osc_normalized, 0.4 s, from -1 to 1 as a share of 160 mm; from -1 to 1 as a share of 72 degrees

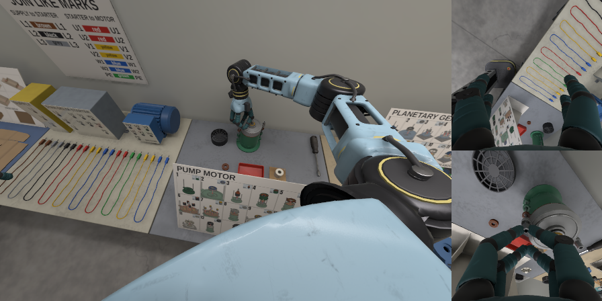R 505 -301 166, -24 -2 -97, 7 -100 0, 4, tips 18 -11 131, 19 9 131, -19 6 130, -19 -5 130. L 398 383 354, 0 0 -100, 100 0 0, 112, tips 19 66 131, 19 -66 131, -19 -66 131, -19 66 131. Base. Head -26 57. Camera 116 -30 685, 49 -23 -84, -43 -90 0

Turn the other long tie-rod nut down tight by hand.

[0.039, 0.073, 0.000, -0.003, 0.001, -0.624, 1.00, 0.000, 0.000, 0.000, 0.000, 0.000, 0.000, 0.000, 0.000, 0.000, 0.000, 0.000, 0.000, 0.000, 0.000, 0.000, 0.000, 0.000, 0.000, -1.00, 0.000, 0.000, 0.000, 0.000, 0.000, 0.000, 0.000, 0.000, 0.000, 0.000, 0.000, 0.000, 0.000, 0.000, 0.000, 0.000, 0.000]
